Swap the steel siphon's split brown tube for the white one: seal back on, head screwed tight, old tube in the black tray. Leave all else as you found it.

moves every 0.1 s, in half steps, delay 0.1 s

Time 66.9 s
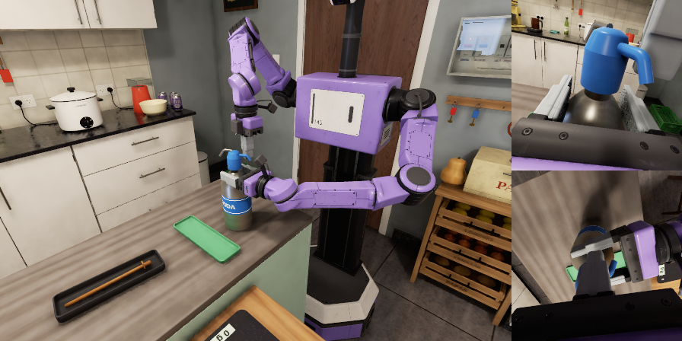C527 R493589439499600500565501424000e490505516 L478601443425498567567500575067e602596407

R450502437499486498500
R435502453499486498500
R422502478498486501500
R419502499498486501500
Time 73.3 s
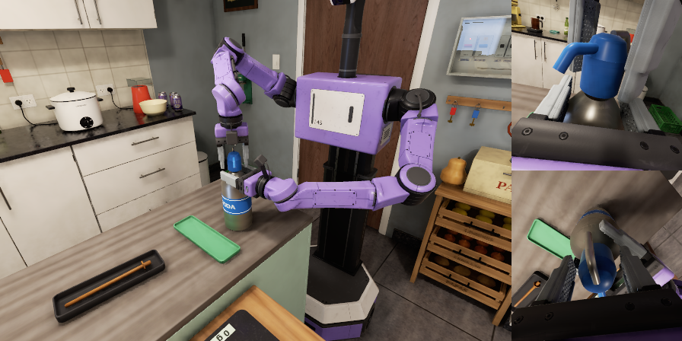C527 R482595440500600500600500509062e475519521 L478601443425498567567500575066e603596407

R499502498500500500460
R497502500500500500460
R497502500500500500490
R497502500500506500490
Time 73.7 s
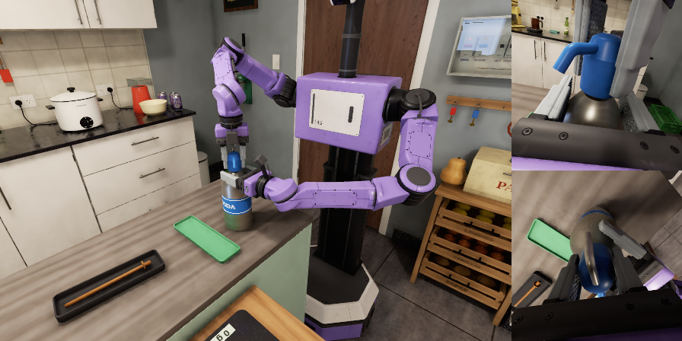C527 R482595440500600500600500509044e475519521 L478601443425498567567500575066e602596407

R497502500500540500490
R497502500500580500500
R497502500500608500500e533464489
R497502500500616500500
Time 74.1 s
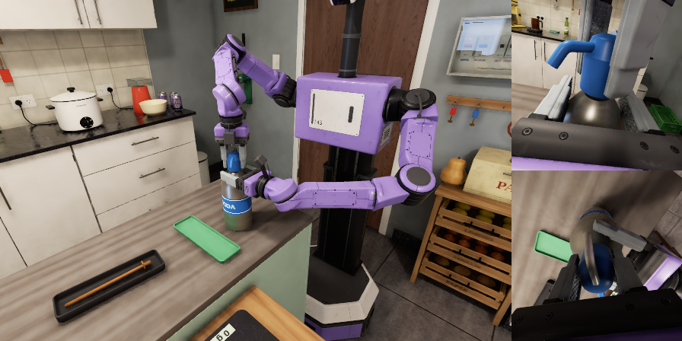C527 R482595440500600500598500480044e477517520 L478601443425498567567500575066e602596407

R496502498500610500500e535468488
R496502498501596502500
R496500498501566502500
hold
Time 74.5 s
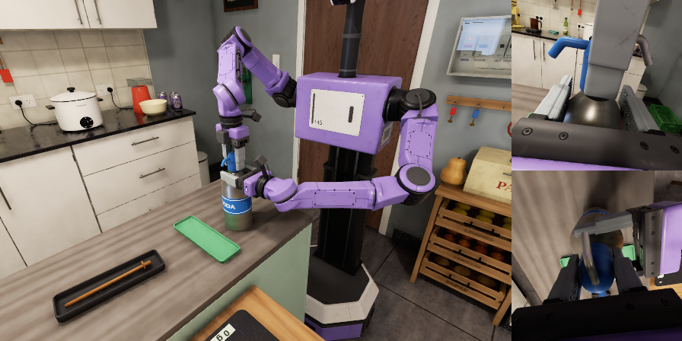C527 R482595440500600500565500424043e484510518 L478601444426498567567500574065e602596407

L500520497499498496490
hold
hold
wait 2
R496500498500504500527 L500520497497498497529
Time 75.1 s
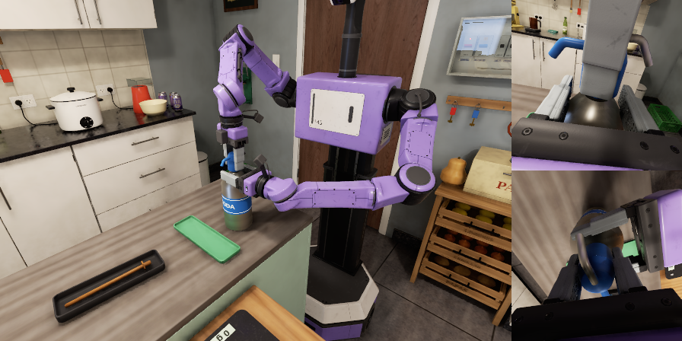C527 R482595440500600500561500421043e485509517 L478601444426498567567500574065e602596407

hold
R499502498500502500500
hold
L500520497500498497500
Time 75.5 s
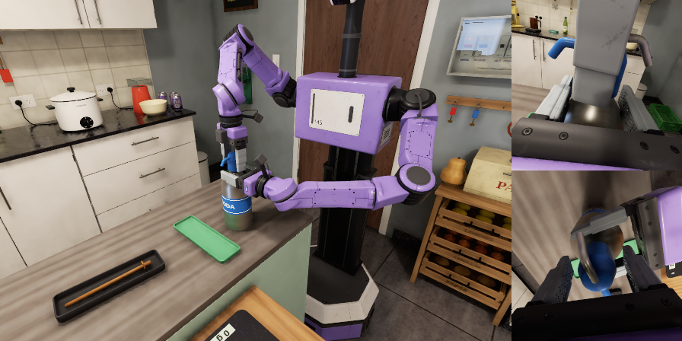C527 R482595440500600500560500420070e485509518 L478601444426499567567501574070e603596407

hold
hold
hold
R501488502 L509498492
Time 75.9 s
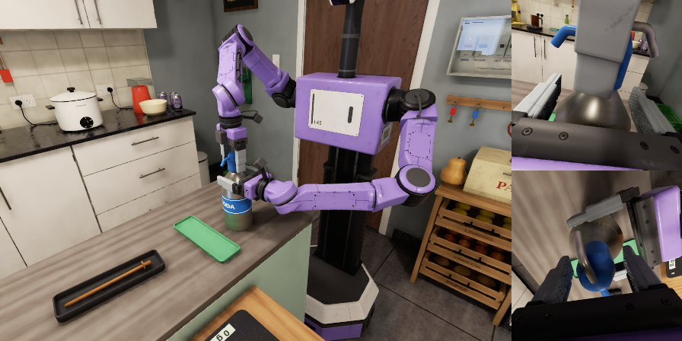C527 R482595440500600500560500420070e485509518 L478603443425500567567500575094e603596407

R500466500 L527496473
R500438500e507486517 L550494454
R500416500e510482521 L571490438
R503408500e514482519 L578488434
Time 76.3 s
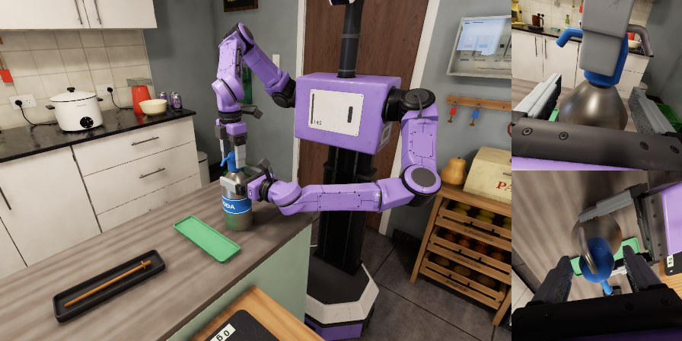C527 R481589440500600500560500420070e486507520 L483602438425500566566500575094e610596404

R500408500e518480514 L575490434
R500422500e516484510 L565492443
R500438500 L551494452
R500458500 L535496470
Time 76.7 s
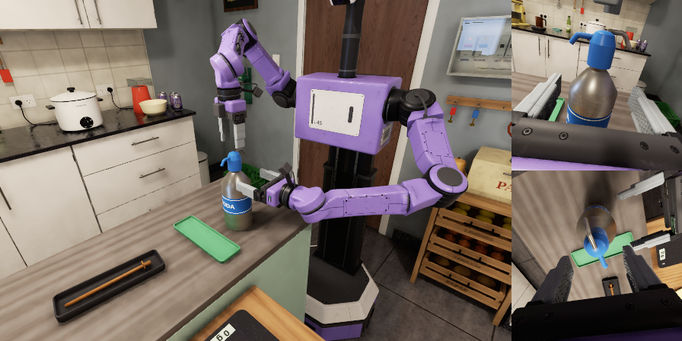C527 R482573440500600500560500420070e489504523 L496600427425500566566500575094e621593401

L518498484
hold
hold
hold
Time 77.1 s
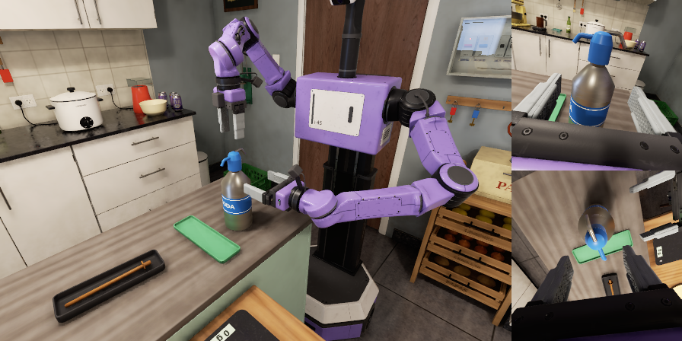C527 R482569440500600500560500420070e490503523 L499600424425500566566500575094e623593400

hold
hold
R504500502
hold
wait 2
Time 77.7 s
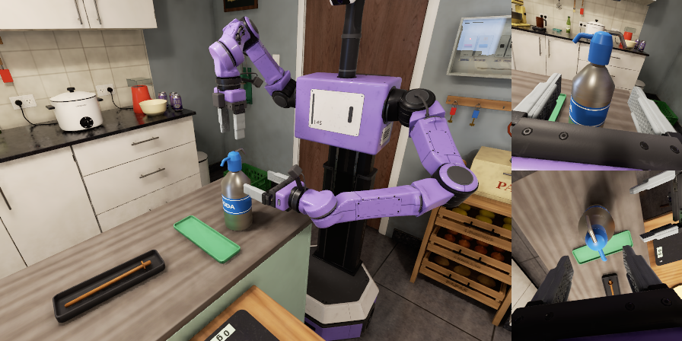C527 R482569440500600500560500420070e490503523 L499600424425500567567500575094e623593400

hold
hold
hold
hold
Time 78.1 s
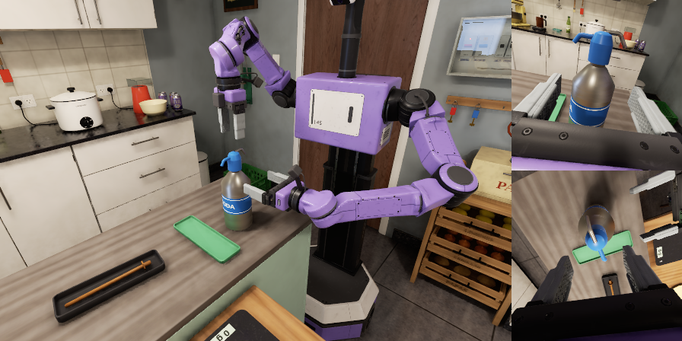C527 R482569440500600500560500420070e490503523 L499600424425500567567500575094e623593400

hold
hold
hold
hold
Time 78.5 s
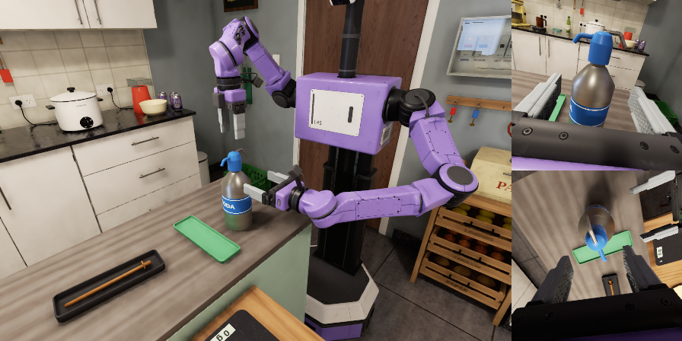C527 R482569440500600500560500420070e490503523 L499600424425500567567500575094e623593400

done
